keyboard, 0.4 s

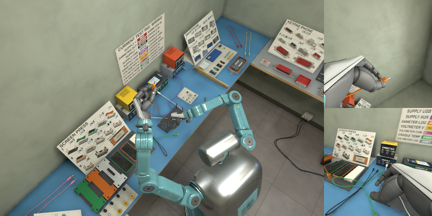R 52 1333 690, -37 82 -45, -77 0 64, 11, tips 15 29 124, 16 65 126, 7 44 75. L -45 734 557, 60 -35 72, 77 0 -64, 0, tips 17 -35 125, 17 -57 125, 7 -45 62. Base. Camera 1474, -1 85 53, 100 1 0

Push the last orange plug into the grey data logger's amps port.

L> x1
